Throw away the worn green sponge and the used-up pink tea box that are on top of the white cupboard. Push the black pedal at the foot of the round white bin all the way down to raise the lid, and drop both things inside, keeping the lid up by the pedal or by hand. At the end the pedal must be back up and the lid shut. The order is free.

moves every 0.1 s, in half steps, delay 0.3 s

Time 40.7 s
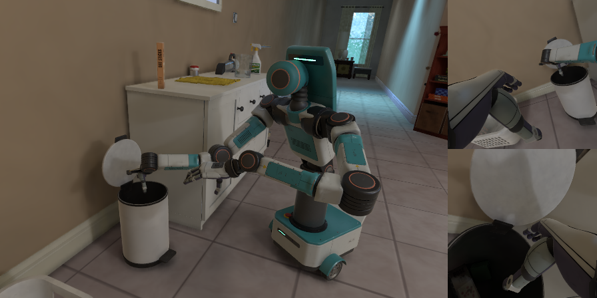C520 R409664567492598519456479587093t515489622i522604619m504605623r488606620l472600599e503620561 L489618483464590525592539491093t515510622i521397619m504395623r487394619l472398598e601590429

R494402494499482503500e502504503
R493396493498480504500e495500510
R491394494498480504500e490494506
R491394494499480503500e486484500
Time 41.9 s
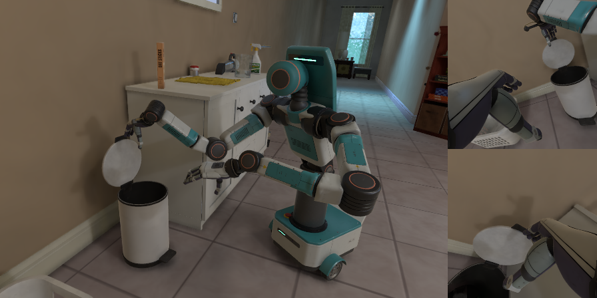C520 R401605565479597512427476564093t515490622i522604619m504605623r488606619l471601599e497612562 L489618483464590525592539491093t515510622i521397619m504395623r487394619l472398598e601590429

R451548531497494499500
R478572514496498498500
R508574497495500496500
R537548479495500496500
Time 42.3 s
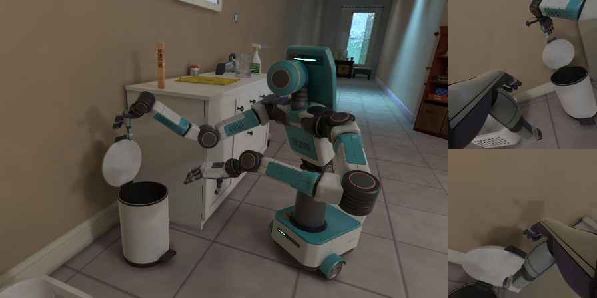C520 R386603574477597509422476558093t515490622i522604619m504605623r488606619l471601599e487601572 L489618483464590525592539491093t515510622i521397619m504395623r487394619l472398598e601590429

R559520470495500496500
R569504463494500494500e527544497
R571506462496500493500e524540501
R569514463496502493500r499499501e529538494
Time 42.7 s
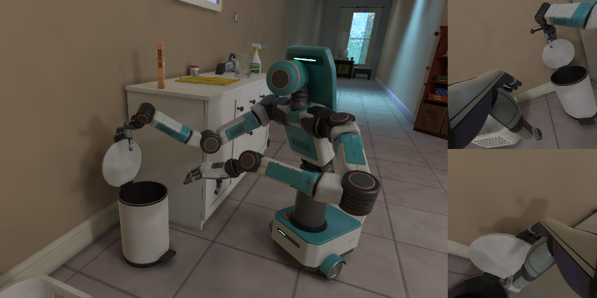C520 R389615572480598506421481558093t515490622i522604619m504605623r488606619l471601599e490608574 L489618483464590525592539491093t515510622i521397619m504395623r487394619l472398598e601590429

R568518462496502493500
R566522463497500495500r500499500
R568520462497500495500
R569494463497500495500
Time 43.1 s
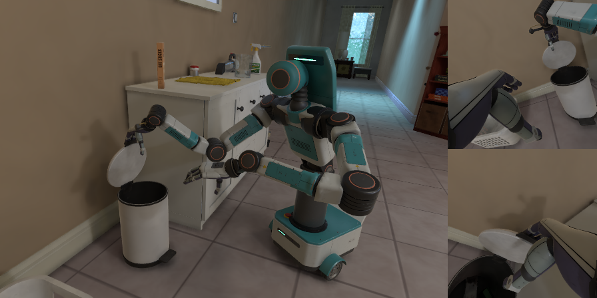C520 R405617564484599502421486560093t515490622i522604619m504606623r487606619l471601599e497617572 L489618483464590525592539491093t515510622i521397619m504395623r487394619l472398598e601590429

R565464464497500495500
R555446470
R542446476
R530456484501500497500e497484473
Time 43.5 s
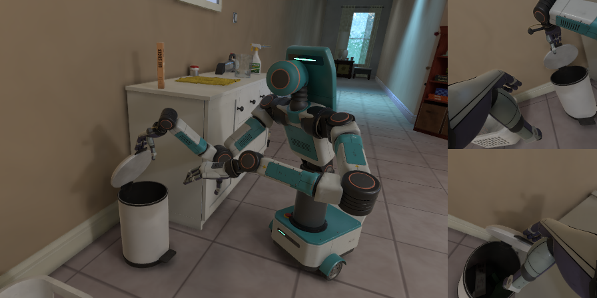C520 R419618555486599500421489560093t515490622i522604619m504605623r488605619l471601599e504625568 L489618483464590525592539491093t515510622i521397619m504395623r487394619l472398598e601590429

R520470490
R513482494499500498500
R508488497
hold
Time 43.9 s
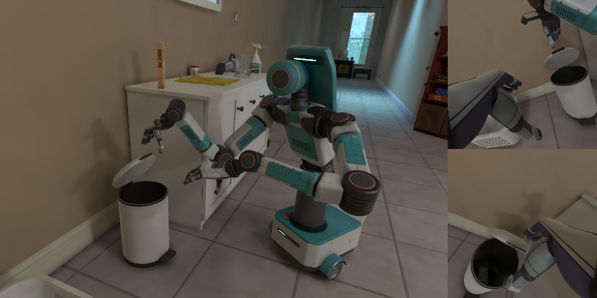C520 R428608550488599499420491560093t515490622i522604619m504605623r488605619l471601599e505622563 L489618483464590525592539491093t515510622i521397619m504395623r487394619l472398598e601590429

R500498500
hold
hold
hold
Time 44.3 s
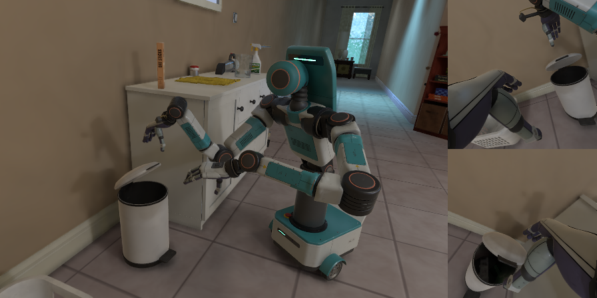C520 R429606550488599499420491560093t515490622i522604619m504605623r488605619l471601599e505621561 L489618483464590525592539491093t515510622i521397619m504395623r487394619l472398598e601590429

hold
hold
hold
hold
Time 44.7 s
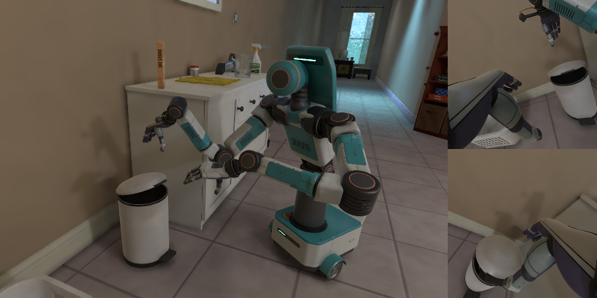C520 R429606550488599499420491560093t515490622i522604619m504605623r488605619l471601599e504621561 L489618483464590525592539491093t515510622i521397619m504395623r487394619l472398598e601590429

hold
hold
hold
hold
